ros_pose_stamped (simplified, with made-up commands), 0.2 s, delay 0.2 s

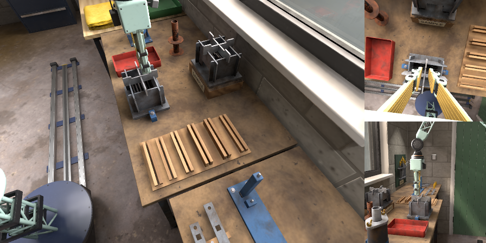R 752 171 979, 1 1 -100, 0 -100 -1, 24. Camera 679 -438 1429, 19 55 -81, 93 -37 -3
pose: {position: {x: 0.7515, y: 0.1710, z: 0.9792}, orientation: {x: -1.000, y: 0.001, z: -0.004, w: 0.007}}
gripper: {position: 0.0240}

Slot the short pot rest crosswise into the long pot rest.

pose: {position: {x: 0.7302, y: 0.1712, z: 1.0361}, orientation: {x: -1.000, y: 0.001, z: -0.001, w: 0.007}}
